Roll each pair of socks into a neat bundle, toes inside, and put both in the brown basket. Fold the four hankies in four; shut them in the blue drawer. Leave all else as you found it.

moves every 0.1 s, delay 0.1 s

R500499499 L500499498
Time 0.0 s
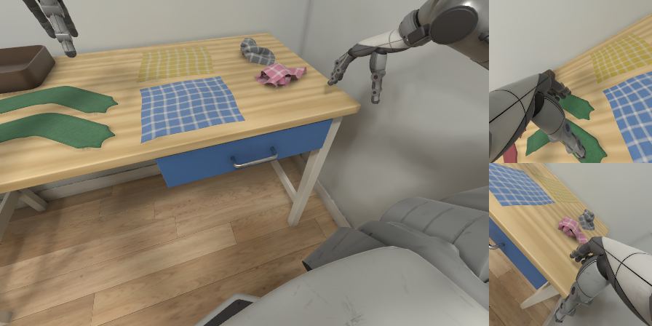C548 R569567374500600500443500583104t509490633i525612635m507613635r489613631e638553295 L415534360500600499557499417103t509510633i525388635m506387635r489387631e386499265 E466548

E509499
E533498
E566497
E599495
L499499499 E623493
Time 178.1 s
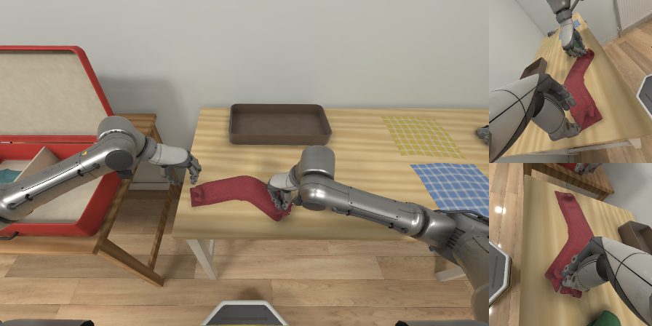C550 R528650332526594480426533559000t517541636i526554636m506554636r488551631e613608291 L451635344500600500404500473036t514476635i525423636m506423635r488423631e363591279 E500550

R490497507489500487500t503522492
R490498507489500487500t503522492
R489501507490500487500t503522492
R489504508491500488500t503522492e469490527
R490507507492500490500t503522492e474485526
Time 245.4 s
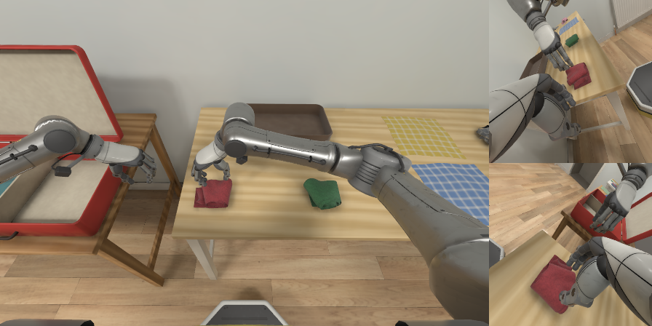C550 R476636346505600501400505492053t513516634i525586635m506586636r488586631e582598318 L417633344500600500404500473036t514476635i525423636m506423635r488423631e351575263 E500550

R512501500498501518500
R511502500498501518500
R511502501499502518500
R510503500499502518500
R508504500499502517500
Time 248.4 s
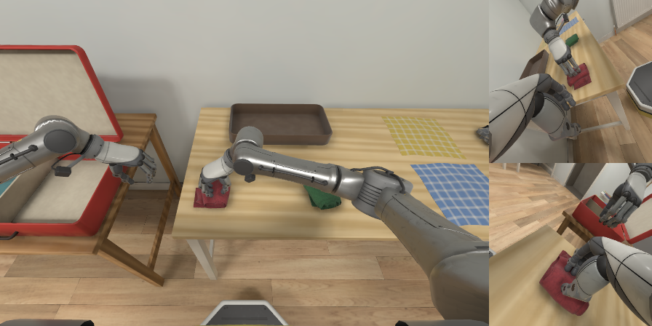C550 R474652344500600500401500490024t515530634i525570635m506570635r488572631e578605314 L417633344500600500404500473036t514476635i525423636m506423635r488423631e351575263 E500550

R490499498501500497500
R490499498500500497500
R491499498500500497500
R491499498501500497500
R490499498501500498500
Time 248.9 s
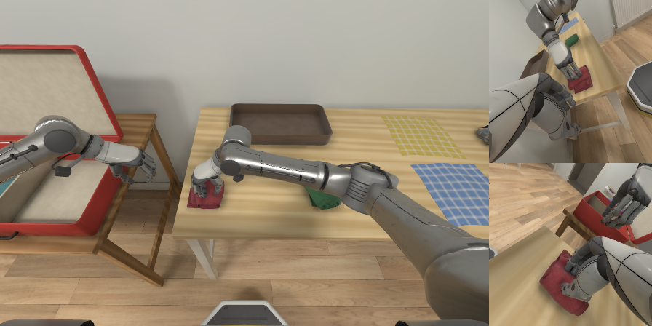C550 R469652344506600500401506490024t515530634i525570635m506570635r488572631e571604316 L417633344500600500404500473036t514476635i525423636m506423635r488423631e351575263 E500550

R491499498500500498500
R493499498500500498500
R495499498501500498500
hold
R500499499
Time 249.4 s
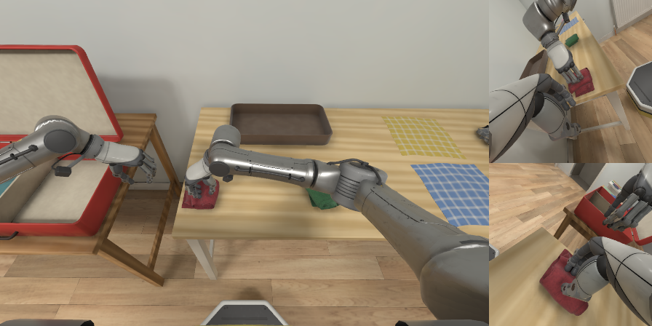C550 R465652343510599501401511490024t515530634i525570635m506570635r488572631e566603318 L417633344500600500404500473036t514476635i525423636m506423635r488423631e351575263 E500550

hold
hold
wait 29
R504499499500500501500
R508499499500500502500
R513499500499500504500
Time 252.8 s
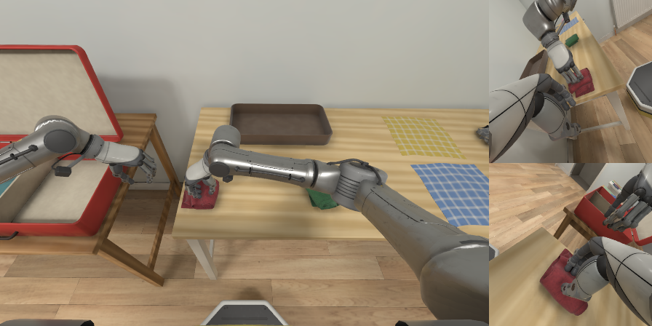C550 R466652343509600501401509490024t515531634i525570635m506570635r488572631e568603317 L417633344500600500404500473036t514476635i525423636m506423635r488423631e351575263 E500550

R517499501499500505500
R518500501499500505500
R518500501500500505500
R518499501500501503500
R517499500499500502500
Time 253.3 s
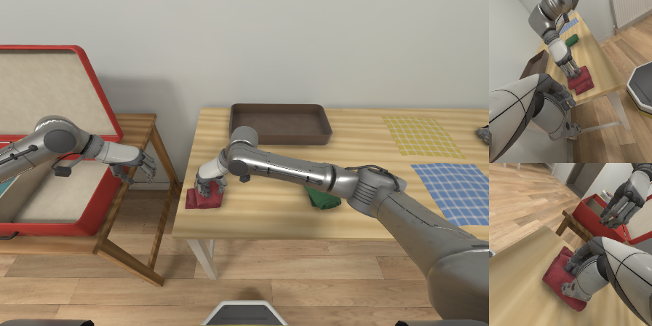C550 R474652344501600500400501490024t515531634i525571635m506571635r488572631e579605314 L417633344500600500404500473036t514476634i525423636m506423635r488423631e351575263 E500550

R517499500
R517500500500500500500
R517500501
R516499501
R513499500
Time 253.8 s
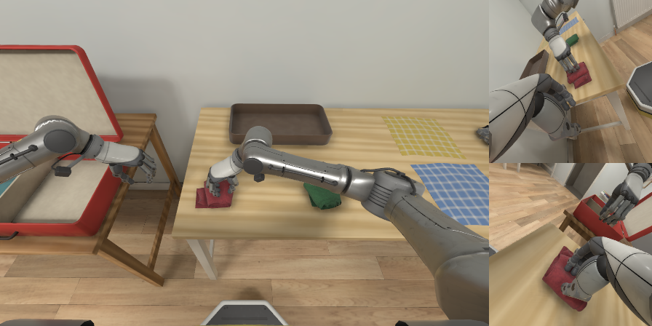C550 R483652345500600500400500490024t515531634i525571635m506571635r488572631e587605312 L417633344500600500404500473036t514476635i525423636m506423635r488423631e351575263 E500550

R509499500
R506499500
hold
hold
hold
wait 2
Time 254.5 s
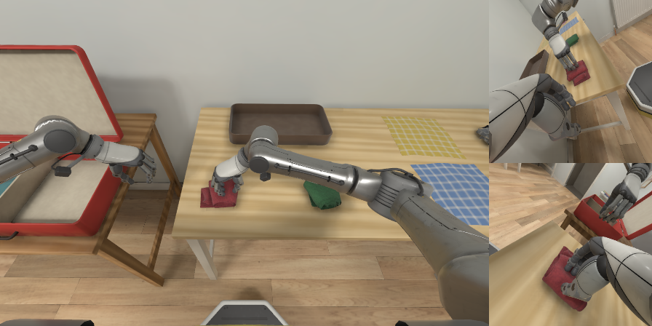C550 R485652345500600500400500490024t515531634i525571635m506571635r488572631e588604311 L417633344500600500404500473036t514476635i525423636m506423635r488423631e351575263 E500550

R501495499500500502500t499496500i500504500m500504500r500503500
R502490499500501505500t499493500i500507500m500507500r500507500
R503486499500502508500t498490500i500510500m500510500r500510500
R504482499499502510500t498489500i500511500m500511500r500511500
R505482500499502512500t498490500i500510500m500510500r500510500
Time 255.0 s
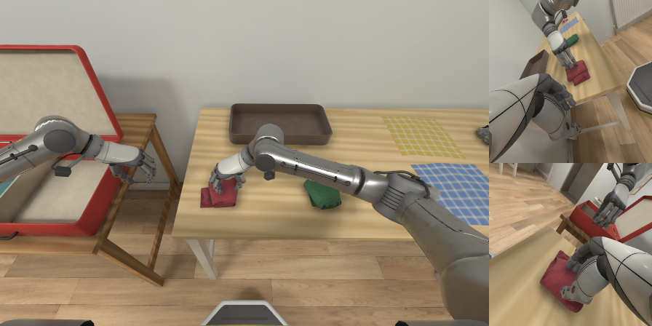C550 R486646345489599499401489493044t514521634i525581635m506581635r488582631e593605309 L417633344500600500404500473036t514476635i525423636m506423635r488423631e351575263 E500550

R505484500500503514500
R507488499499503515500
R507490499499503516500m500501500
R507493500500503516500
R507495499500503515500
